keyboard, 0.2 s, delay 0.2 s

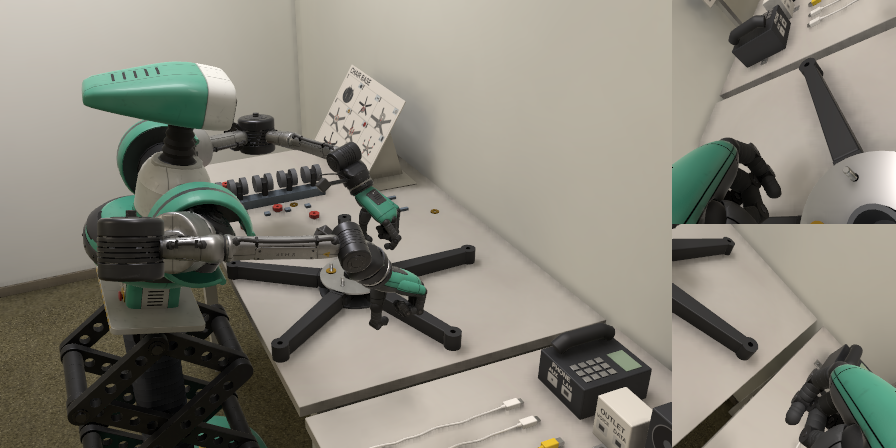R 81 770 1102, 0 100 0, 80 0 60, 17, tips 16 24 106, 17 69 108, 6 44 75, -10 40 67, -19 34 62. L 73 856 1523, 1 100 1, -79 0 62, 20, tips 17 -22 106, 17 -71 107, 6 -43 75, -10 -40 66, -22 -39 60. Base. Camera 954, -1 46 89, 100 3 0

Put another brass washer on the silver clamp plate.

R> x1 B 14 17 0.0
